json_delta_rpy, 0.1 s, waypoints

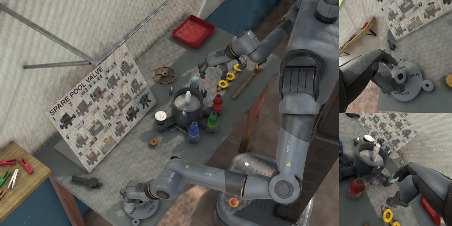R 376 -55 130, 2 0 -100, 98 21 2, 62, tips 17 7 123, 27 85 124, 6 85 124, -13 40 66. L 452 513 49, 0 -1 -100, -100 -9 0, 62, tips 17 -8 123, 27 -86 125, 6 -86 125, -13 -40 67. Camera 127 1063 1407, 22 -55 -80, -93 -37 0

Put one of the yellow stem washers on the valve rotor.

{"right": {"position": {"x": -22.2, "y": -53.9, "z": -45.3}, "rotation": {"roll": 0.1, "pitch": 1.1, "yaw": -1.4}, "thumb": {"thumb_x": 0.1, "thumb_y": 1.0, "thumb_z": 0.0}, "index": {"index_x": 0.5, "index_y": 0.2, "index_z": 0.0}, "middle": {"middle_x": 0.0, "middle_y": 0.2, "middle_z": 0.0}, "ring": {"ring_x": -0.2, "ring_y": 0.2, "ring_z": -0.6}}, "left": {"position": {"x": -0.1, "y": 0.1, "z": 0.2}, "rotation": {"roll": 0.2, "pitch": -0.1, "yaw": -0.2}, "thumb": {"thumb_x": 0.1, "thumb_y": 0.4, "thumb_z": 0.6}, "index": {"index_x": -0.1, "index_y": -0.2, "index_z": 0.0}, "middle": {"middle_x": 0.0, "middle_y": 0.4, "middle_z": -0.1}, "ring": {"ring_x": -0.2, "ring_y": -0.1, "ring_z": -0.9}}}
